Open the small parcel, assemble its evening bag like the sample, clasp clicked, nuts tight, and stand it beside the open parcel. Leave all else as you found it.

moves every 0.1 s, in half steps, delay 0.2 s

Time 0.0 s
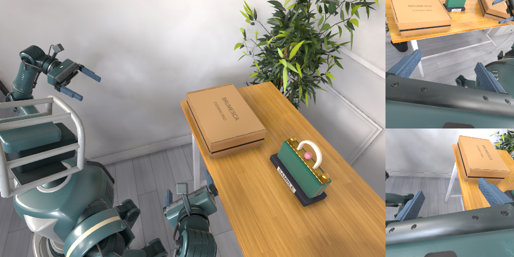C547 R491640329489545589588463529110e473664228 L400624418584549478476498403110e305654437

hold
R500498500 L500498500
R500490500e500490500 L500490500e500490500
R500478500e498478499 L500478500e500478500
R500468500e498468499 L500470500e501470503
R500462500e498460499 L500462500e501462503
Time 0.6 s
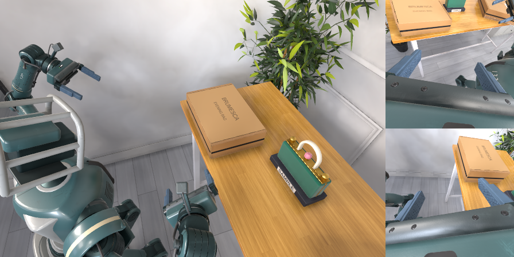C547 R491637329489545589588463529110e473661229 L400622418584549478476498403110e305651436

R500454500e500454500 L500452500e500452500
R500446500e505452504 L500444500e495440491
R500444500e509454506 L500444500e494440489
R500454500e504458501 L500454500e498452495
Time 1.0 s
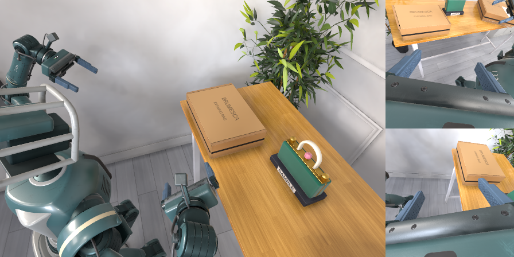C547 R491627329489545589588463529110e473652229 L400611418584549478475498403110e304641436

R500460500e502462501 L500460500e500460500
R500458500e500458500 L500460500e500460500
R500460500e498458499 L500460500e500460500
R500464500e498462499 L500462500e501464503
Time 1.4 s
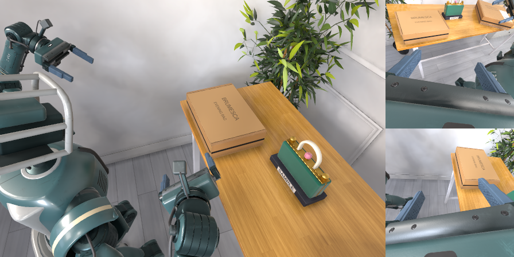C547 R491617329489545589588463529110e474643229 L400602418584549478476498403110e304631435

R500460500e500460500 L500460500e500460500
R500460500e498458499 L500462500e501462503
R500456500e500456500 L500456500e500456500
R500456500e500456500 L500454500e500454500
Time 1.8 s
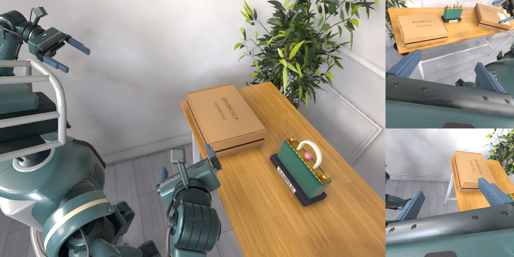C547 R491609329489545589588464529110e474634229 L400593418584549478476498403110e304622435

R500458500e498456499 L500456500e502456501
R500460500e498458499 L500460500e502460501
R500460500e502462501 L500462500e500460500
R500458500e502460501 L500460500e500458500
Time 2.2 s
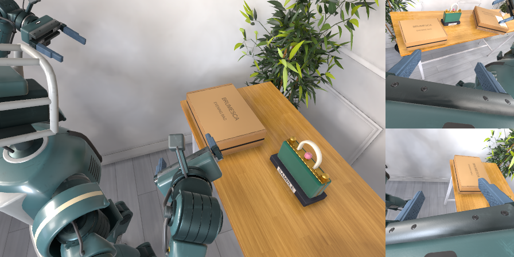C547 R491599329490545589588463529110e474625229 L400584418584549478475498403110e304613435

R500458500e498456499 L501456498e501458503
R500458500e498456499 L500456500e501458503
R500458500e496456499 L500460500e501460503
R500464500e491454494 L500464500e507468509
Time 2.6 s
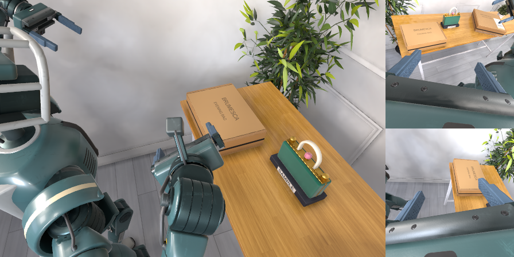C547 R491590329489545589588463529110e474616229 L400574418584549478475498403110e304603435

R500474500e490462494 L500472500e508478512
R499484502e494478498 L502484501e504486506
hold
hold
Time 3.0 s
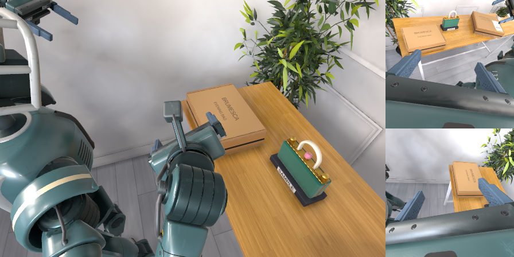C547 R491584329490545589588463529110e472608228 L400568418584549478476498403110e305598437

hold
hold
B500500499
B503499491
B507499477
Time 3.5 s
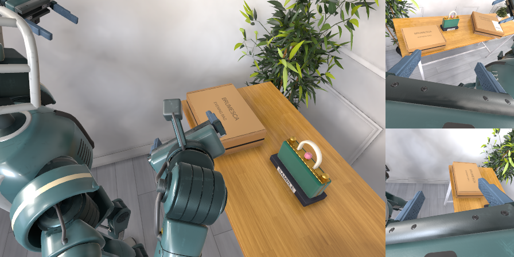C547 R491584329489545589588463529110e472608228 L400568418584549478476498403110e305598437

R503500499 L502500501 B512498462
B515497449
B518495438
B520495431
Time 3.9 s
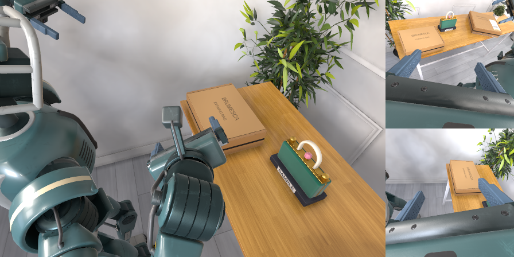C547 R493584322497545589590463522110e465608222 L410568418582549471468498405110e320598447

B522495428
B521495429
B520495432
B518495439
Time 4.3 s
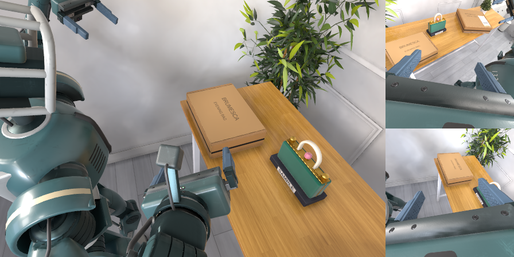C547 R497584304515545588593463503110e449608212 L436568415574549455449498414110e355598462

B515496450
B511497464
B506499478
hold
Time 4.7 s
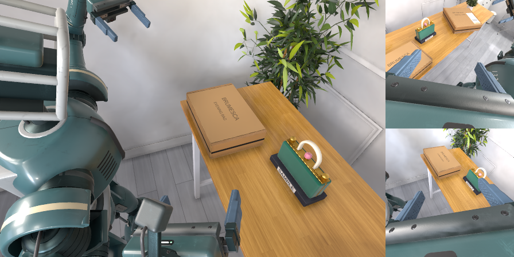C547 R498584288530545584592464487110e436608206 L457568408565550443435498424110e381598468

hold
hold
hold
hold
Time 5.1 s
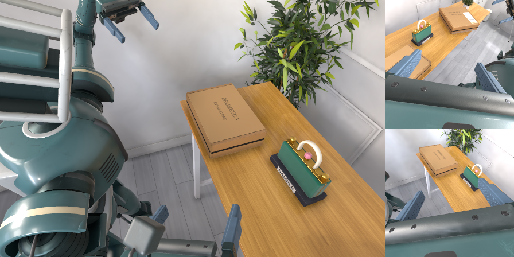C547 R498584286532545583592463485110e435608206 L459568407564549441433498426110e384598468

hold
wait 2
L507500505500498500500
L517502516497494501500
L531504531493490502500
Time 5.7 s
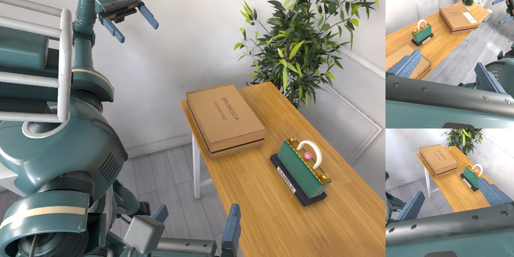C547 R498584286532545583592463485110e435608206 L459568407564549441433498426110e384598468

L544506546491486501500
L559514558488482502500
L572522567488478504500
L587534578484472507500
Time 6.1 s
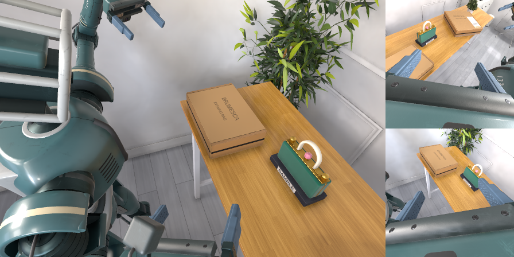C547 R498584286532545583592463485110e435608206 L467570415569547444440494420110e389603470

L599548582486468509500e552546510
L607562583487468512500e555548507
L614578582487466516500e564550502
L619596575488464519500e572556496
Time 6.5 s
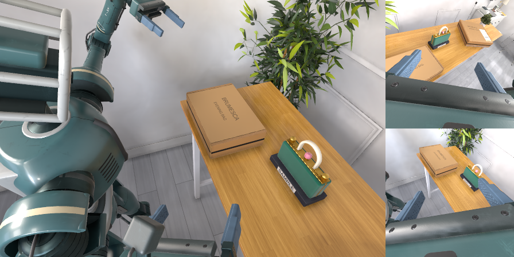C547 R498584286532545583592463485110e435607206 L486578432576546454458482411110e400613473

L620610567492464520500e570556491
L616622555496464522500e571556485
L609628539500464522500e575550478
L604632524505468521500e573550473
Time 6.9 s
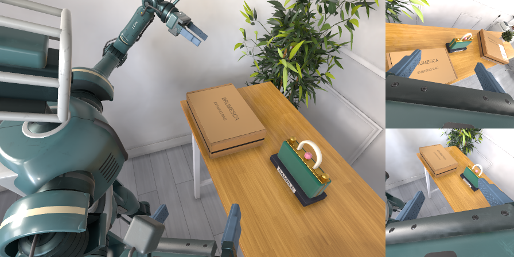C547 R498584286532545583592463485110e435608206 L510600449579554470485470406110e416625471

L595628510509470521500e573544469
L585622497513472520500e570542463
L574610486517476517500e565538461
L564600480518480514500e559534459
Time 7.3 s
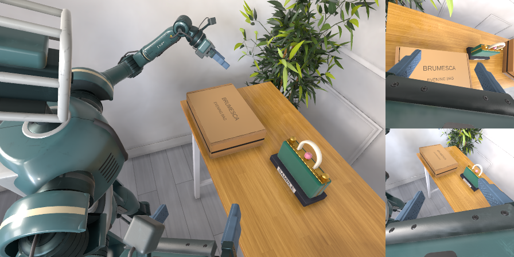C547 R498584286532545583592463485110e435608206 L531628453574567490511474404110e431635465

L553582476520484510500e552526462
L545568473519488507500e544522464
L536552474517490505500e539518468
L529542477514492503500e531516471
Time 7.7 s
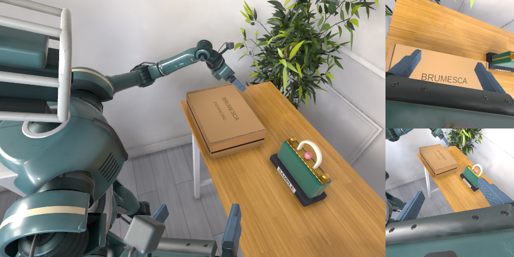C547 R498584286532545583592463485110e435608206 L544649449566574509526489404110e443641457

L521530480510494502500
L514518486508498501500
hold
L503502499
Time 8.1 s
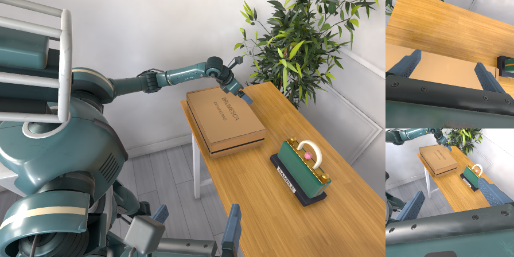C547 R498584286532545583592463485110e435608206 L550657445564575520531499405110e449643452

L500500500
hold
hold
L514520508
L530540516
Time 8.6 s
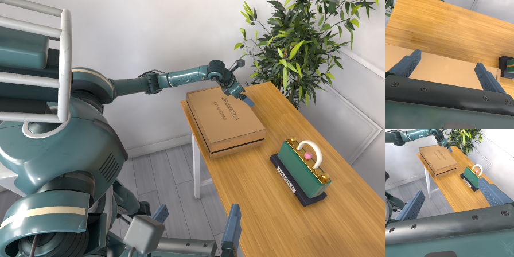C547 R498584286532545583592463485110e435608206 L551657445564574521531500405110e449643452

L538552517
L538550517
L538548519
L532544517500502500500
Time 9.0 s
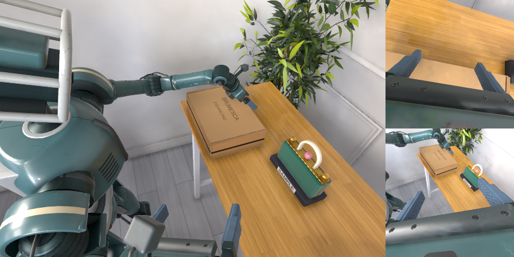C547 R498584286532545583592463485110e435608206 L558667448563575520531500405110e452645448

L510532508
L486516499
L470504495
L462502492
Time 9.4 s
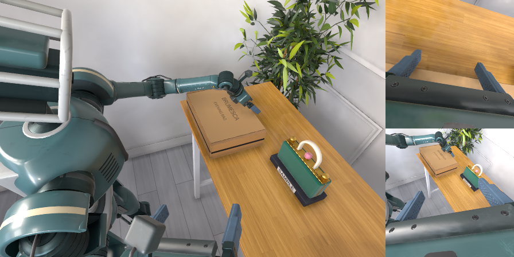C547 R498584286532545583592463485110e435608206 L561674451564574520530500405110e452647447

L459504488
L459504488
L459504490
L462504492
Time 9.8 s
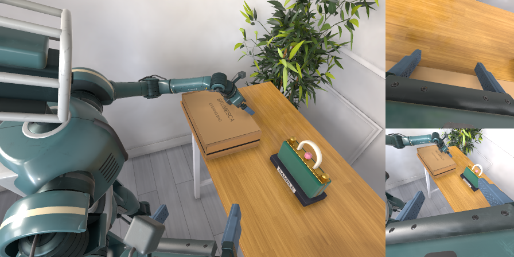C547 R498584286532545583592463485110e435608206 L553674448564574520530500405110e446649450

L474504494
hold
hold
hold
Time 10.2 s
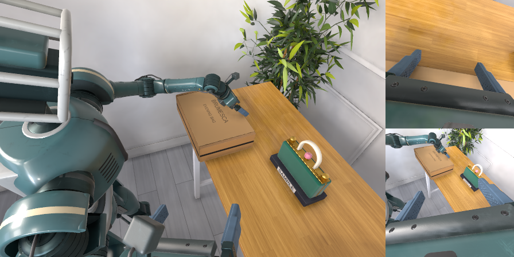C547 R498584286532545583592463485110e435608206 L548674447564574520530500405110e442649453

R512524520503500503500 L488464497
R522546537506500507500 L476424495498498499500
R526556543507500509500 L460410493490496498500
R528556543507500509500 L447428492479494498500
R528556543507500509500 L441456492471492497500
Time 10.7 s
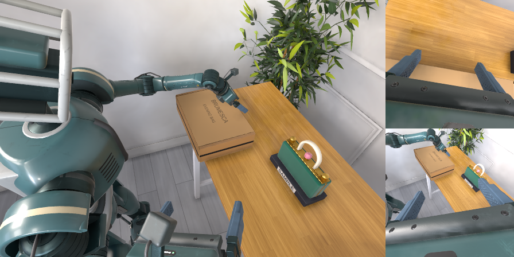C547 R501590292530544585593467484110e436607206 L545663446564574520531498405110e441646456

R528554543508500507500 L438478493465490495500
R526554543506500507500 L440490493464490494500
R526556543505500509497 L440496493465488497500
R528556543507502509500 L442500494465488497500
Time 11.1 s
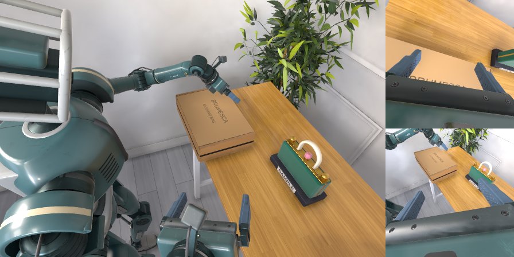C547 R507602301527541587595474482110e441607206 L532655444566575507536477410110e429645461

R528556543507500509495 L441500496463490496500
R526556543507500509500 L441500496464490494500
R526554543505500509496 L441498496465488495500
R526554543506500507500 L442498494465488497500
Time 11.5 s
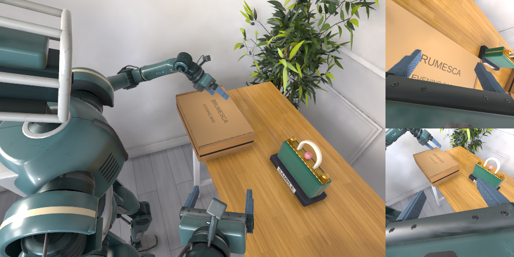C547 R513614311524539589597482482103e451609208 L519654442569572493542452423110e413644465

R528556543508502507496 L442496494465490497500e418496500
R528556543507502509500 L441498496465490495500
R526554543505500509494 L443498497465488495500
R527554541505500509500 L442498499465488497500
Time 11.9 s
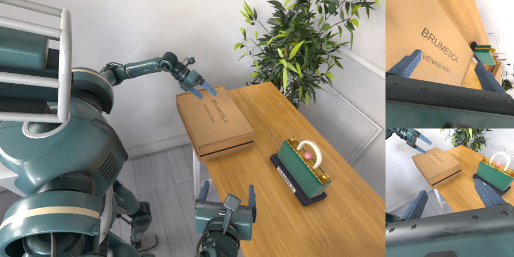C547 R518626320522535591597489480095e462614212 L507653440573565481545433442110e395644464

R529556542507500509496 L441498498465488497500
R528556543507500509500 L441500498465488495500
R525552540506500507500e542526530 L442500499465490495500
R514532525 L442502499465490495500
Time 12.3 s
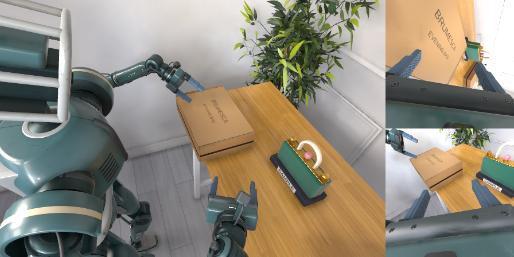C547 R524638330519532593598497481085e472621218 L494652438578556472546418466110e382656453

R505510509502502501500 L441504496465490495500
L442514494466490493500
L447530494467490491500
L455552495474492490500
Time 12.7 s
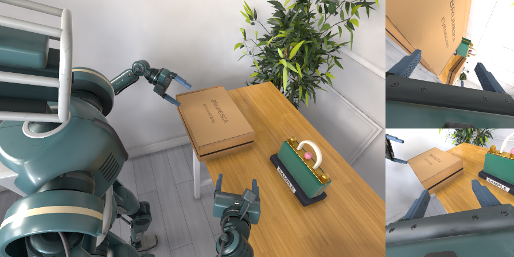C547 R527644334519531593598500480085e475623221 L482652437583543465543410492110e371666436

L465570495480494490500
L483582495491496490500
L495586496499498491500
L500586496501500492500
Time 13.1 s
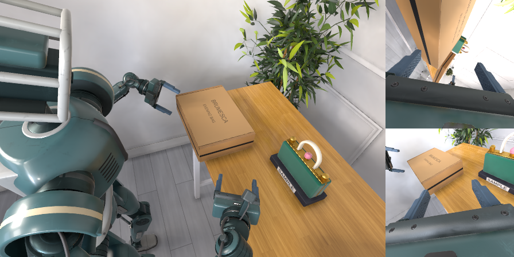C547 R527644334519531593598500480085e475623221 L473665436588530463535407511110e364672415

L500580496503502493500
L501550498
L500518500
hold
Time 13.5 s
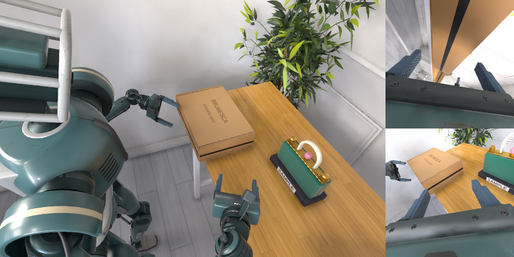C547 R527644334519531593598500480085e475623221 L473682435590524464529405509110e365675407

hold
L521498506
L542498513500498500500
L552498516
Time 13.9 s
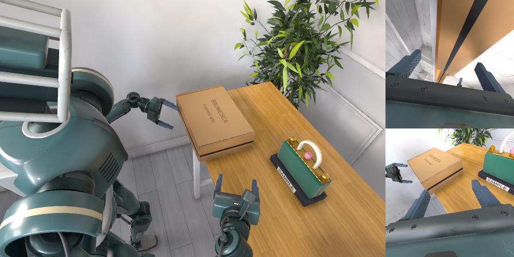C547 R527644334519531593598500480085e475623221 L473683435590525464530405509110e366676408

L550500515e542516525
L541498512
L529498507
L515500506
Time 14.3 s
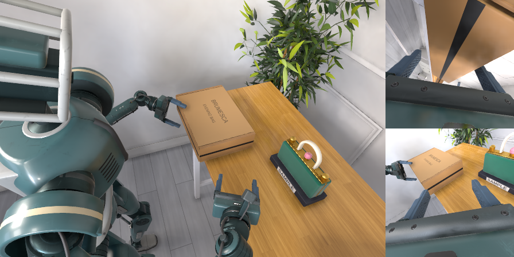C547 R527644334519531593598500480085e475623221 L484683439590525464530405509110e374679414

hold
L500500500
L500498500500500500493
hold
